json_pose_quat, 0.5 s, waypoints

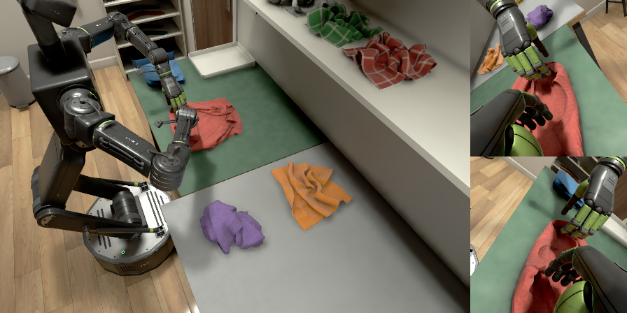R 355 -121 864, -1 1 -100, 16 99 1, 56, tips 15 11 125, 21 82 125, 4 82 126, -12 82 122, -28 84 109. L 369 61 874, -1 0 -100, -17 99 0, 55, tips 15 -12 124, 21 -82 125, 4 -82 126, -13 -82 122, -28 -84 110. Base. Camera 151 -1047 1803, 28 59 -76, 90 -43 0
{"right": {"position": [0.355, -0.121, 0.864], "rotation": [0.003, -0.082, -0.997, -0.003], "gripper": 0.056, "thumb": [0.015, 0.011, 0.125], "index": [0.021, 0.082, 0.125], "middle": [0.004, 0.082, 0.126], "ring": [-0.012, 0.082, 0.122], "little": [-0.028, 0.084, 0.109]}, "left": {"position": [0.369, 0.061, 0.874], "rotation": [0.007, 0.083, -0.997, 0.001], "gripper": 0.055, "thumb": [0.015, -0.012, 0.124], "index": [0.021, -0.082, 0.125], "middle": [0.004, -0.082, 0.126], "ring": [-0.013, -0.082, 0.122], "little": [-0.028, -0.084, 0.110]}, "base": [0.000, 0.000, 0.000]}

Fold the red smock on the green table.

{"right": {"position": [0.348, -0.110, 0.839], "rotation": [0.003, -0.048, -0.999, -0.007], "little": [-0.028, 0.084, 0.110]}, "left": {"position": [0.364, 0.049, 0.836], "rotation": [0.002, 0.045, -0.999, 0.005], "index": [0.021, -0.082, 0.126], "middle": [0.004, -0.081, 0.125], "little": [-0.028, -0.085, 0.109]}}
